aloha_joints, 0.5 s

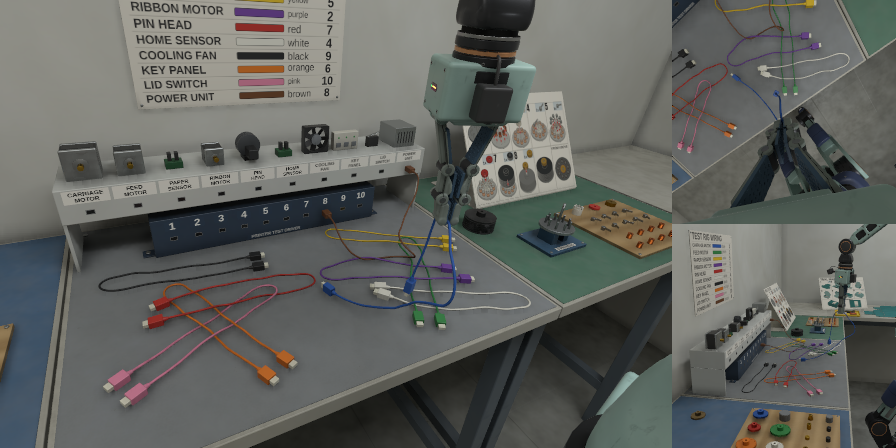R joints -19 1 -46 127 1 50 6, 341 -157 1038, 3 -3 -100, -55 -84 0, 2. Torso joints 371. Base. Camera 86 258 1263, 66 -58 -49, -63 -77 6
[-0.336, 0.022, -0.804, 2.217, 0.009, 0.868, 0.102, 0.01, 0.371, 0.000, 0.000, 0.000]

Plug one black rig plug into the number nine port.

[-0.336, 0.022, -0.804, 2.216, 0.009, 0.868, 0.102, 0.00, 0.371, 0.000, 0.000, 0.000]
